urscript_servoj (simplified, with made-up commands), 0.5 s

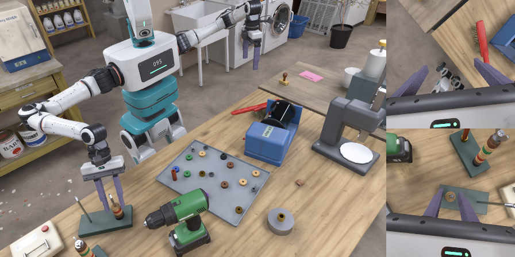R joints 106 84 -103 105 -108 77 56, 482 -518 93, 36 -23 -90, -55 -84 -1, 41. L joints 122 72 -93 102 106 -114 89, 387 399 230, 0 0 -100, 83 -56 0, 128. Torso joints 380. Base. Camera 1075 -649 832, -58 51 -64, 71 70 -9
right: servoj([1.8439, 1.4646, -1.7953, 1.8342, -1.8927, 1.3479, 0.9827])
right: rq_move(174)
left: servoj([2.1217, 1.2596, -1.6306, 1.7785, 1.8469, -1.9851, 1.5516])
left: rq_move(0)
set_torso([0.380])
set_base([0.000, 0.000, 0.0000])

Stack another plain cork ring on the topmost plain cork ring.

right: servoj([1.9240, 1.4629, -1.7568, 1.8487, -1.8487, 1.4592, 0.9629])
left: servoj([2.1199, 1.2612, -1.6316, 1.7808, 1.8455, -1.9825, 1.5516])
set_torso([0.381])
